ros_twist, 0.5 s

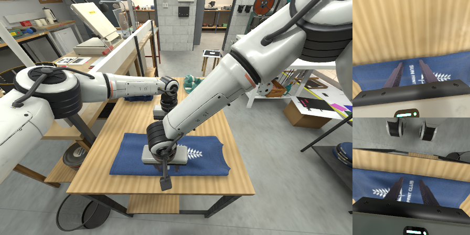R 351 33 831, 14 0 -99, 3 100 0, 56. L 509 30 825, -14 0 -99, -2 -100 0, 56. Base. Head 0 45. Camera 151 0 1314, 71 0 -71, 0 -100 0

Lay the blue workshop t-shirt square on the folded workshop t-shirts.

right_twist: {linear: {x: -0.001, y: 0.000, z: -0.011}, angular: {x: 0.00, y: 0.00, z: 0.02}}
right_gripper: {position: 0.056}
left_twist: {linear: {x: -0.001, y: 0.000, z: -0.018}, angular: {x: 0.00, y: 0.00, z: 0.00}}
left_gripper: {position: 0.056}
cmd_vel: {linear: {x: 0.000, y: 0.000}, angular: {z: 0.000}}
head: {pan: 0.00, tilt: 0.00}
